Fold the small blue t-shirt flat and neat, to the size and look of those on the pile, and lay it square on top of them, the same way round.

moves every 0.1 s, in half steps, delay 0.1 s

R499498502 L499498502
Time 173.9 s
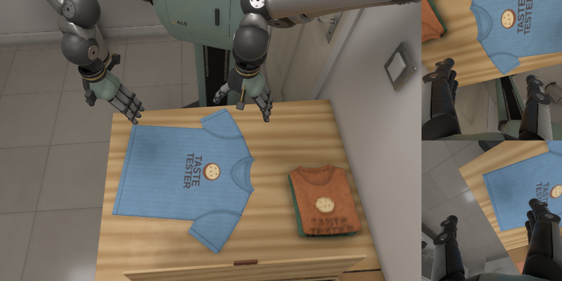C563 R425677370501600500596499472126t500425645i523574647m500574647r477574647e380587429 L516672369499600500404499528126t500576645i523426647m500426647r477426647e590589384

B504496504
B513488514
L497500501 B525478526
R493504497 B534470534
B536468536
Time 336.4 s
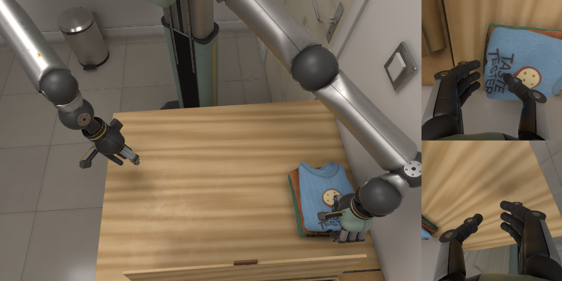C563 R434700341528596494417528549032t500474645i523524646m500524647r477524646e373601402 L583709296500600499491501600042t500531645i523471647m500471647r477471647e553631365

L499496504498500499500e487524501
Le486526503
L499498504e482526501
L502504501503500499500e484516496
L504516495506500500500
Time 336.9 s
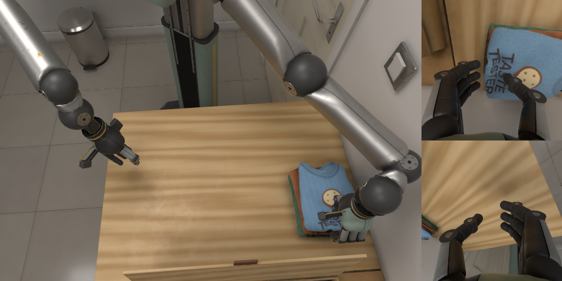C563 R434700341528596494417528549032t500474645i523524646m500524647r477524646e373601402 L583710296500600499491501600042t500531645i523471647m500471647r477471647e549637365

L504526495508500501500
L505528498509500499500
R500498504 L504526500507500499500
L501524503
L499516504503500499500
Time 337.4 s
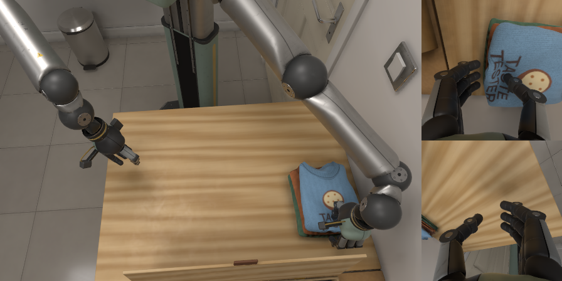C563 R434700341528596494417528549032t500474645i523524646m500524647r477524646e373601402 L584718294499600506491494599042t500531645i523471647m500471647r477471647e548633361

L498506506
hold
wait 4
L498502506t500499500i500502500m500502500r500502500
L497502507t500495500i500505500m500505500r500505500
L496502509i500505500
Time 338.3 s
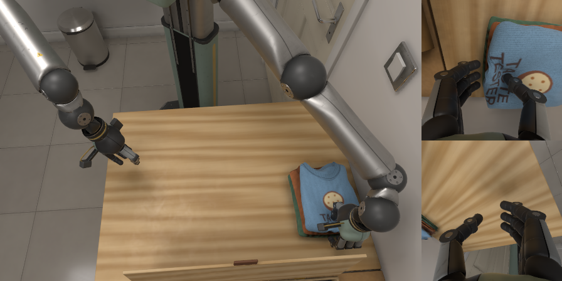C563 R434700341528596494417528549032t500474645i523524646m500524647r477524646e373601402 L584719295499600508491492599041t500530645i523472647m500472647r477472647e547632361

L496504509i500505500m500505500r500505500
L496504509t500495500i500505500m500505500r500505500
L497504507i500505500m500505500r500505500
L497506507t500496500
L497506507t500496500
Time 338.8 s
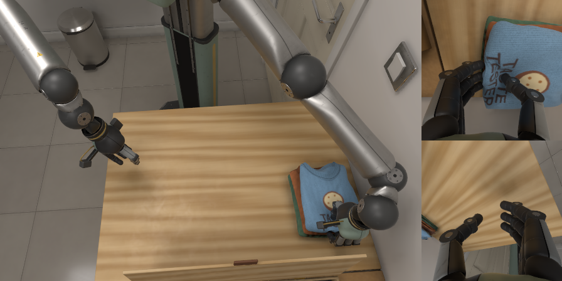C563 R434700341528596494417528549032t500474645i523524646m500524647r477524646e373601402 L584719296500600508492492599029t500525645i523479647m500479647r477479647e548633361

Lt500499500
Lt500497499i500502499m500502499r500502499
Lt500493498i500504499m500504499r500504499
hold
hold
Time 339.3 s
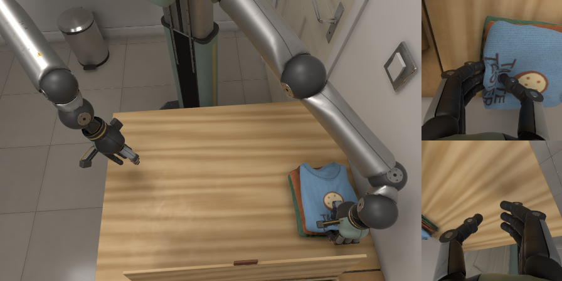C563 R434700341528596494417528549032t500474645i523524646m500524647r477524646e373601402 L584719296500600508492492599022t500522644i523483646m500483646r477483646e548633361

hold
Li500502500m500501500r500502500
Lm500501500
Lt500496500
Lm500502500
L496502505t500495500
L498500506i500502500r500501500
L497500507t500495499r500502500
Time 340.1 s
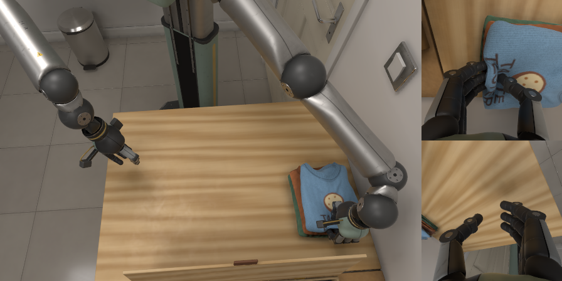C563 R434700341528596494417528549032t500474645i523524646m500524647r477524646e373601402 L584719297500600508492492599016t500519644i523485646m500485646r477485646e548633362

L497498507t500495499m500502500
L497498507i500502500r500502500
L497500507t500496499i500502499r500502499
L496500509t500496499i500503499m500502499
Lr500502499
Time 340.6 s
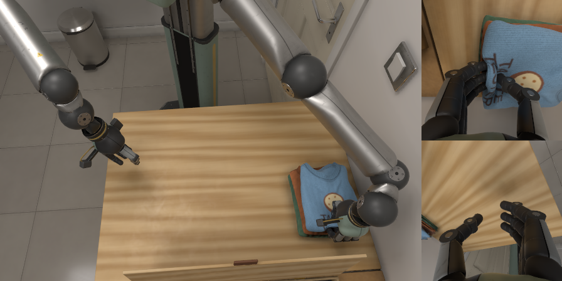C563 R434700341528596494417528549032t500474645i523524646m500524647r477524646e373601402 L584719297500600508491492599012t500516643i523487646m500487646r477487645e548634363

L497500507m500502500r500502500
L496500509
hold
L497498507t500498500
Lt500498500i500502500
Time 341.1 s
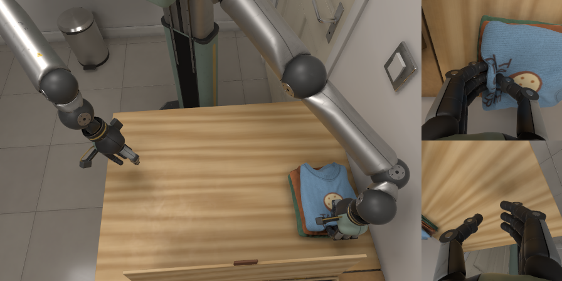C563 R434700341528596494417528549032t500474645i523524646m500524647r477524646e373601402 L584719298500600507492493599008t500514643i523488645m500488646r477488645e549635363

Lm500502499
Lt500498500r500502500
Li500502500
Lt500498500m500502500
Lm500503500r500502500
Lt500497500i500502500
Lt500497499i500503499
L496500505m500503499r500502499e503482493
Lt500496499i500503499m500504499r500503499e504468484
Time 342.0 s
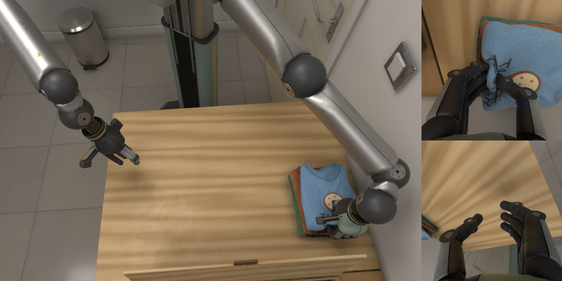C563 R434700341528596494417528549032t500474645i523524646m500524647r477524646e373601402 L584718298500600507492493599006t500513643i523490646m500489646r477490646e549633363

L498500506e503466482
Le501468481
Le497472481
Le494476483
Le491474479
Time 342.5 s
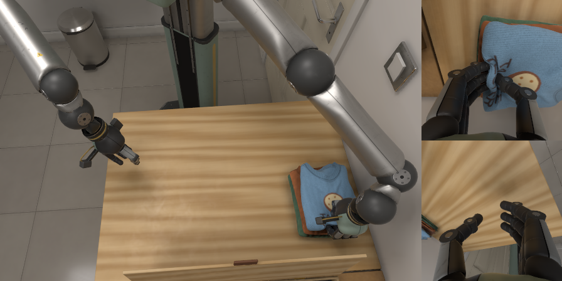C563 R434700341528596494417528549032t500474645i523524646m500524647r477524646e373601402 L584718298500600507492493599006t500512643i523491646m500489646r477491645e549625358

Le489474478
L498500506e489478480
Le492488488
hold
hold
